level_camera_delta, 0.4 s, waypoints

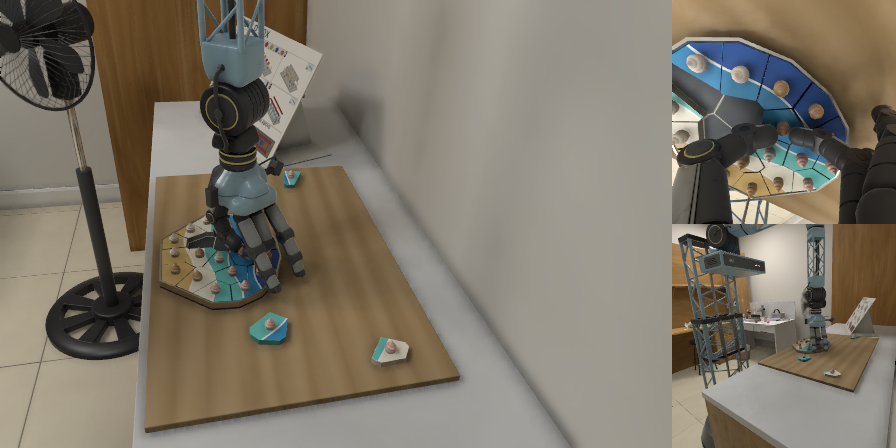R -133 579 789, 0 100 -1, 76 -1 -65, 11, tips 0 -19 158, 30 110 168, 0 16 161, -30 113 167. Base. Camera 615, 3 54 84, 100 -6 0

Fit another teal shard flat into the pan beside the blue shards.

R500492500500500500506t500498500i500514490m500504500r500511491 B500500500
